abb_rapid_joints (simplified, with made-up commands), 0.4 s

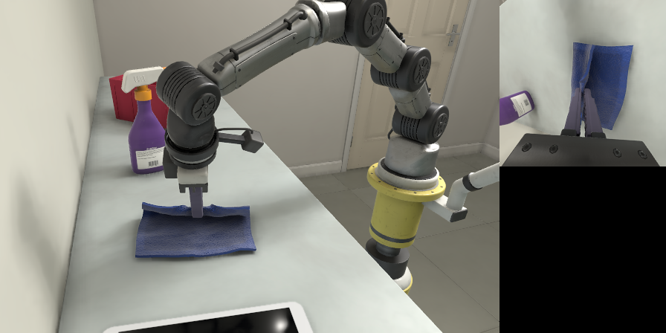R joints -16 45 8 57 -21 84 38, 530 63 47, -12 -40 -91, 27 87 -41, 5. Camera 652 556 374, -36 -82 -45, -92 38 3
MoveAbsJ [-15.7,45.4,7.9,56.7,-20.6,83.8,37.6], v10, fine, tool0;
g_MoveTo 5.1;

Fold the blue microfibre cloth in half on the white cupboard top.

MoveAbsJ [-16.0,46.1,7.7,56.0,-20.8,84.6,37.7], v10, fine, tool0;
g_MoveTo 6.8;
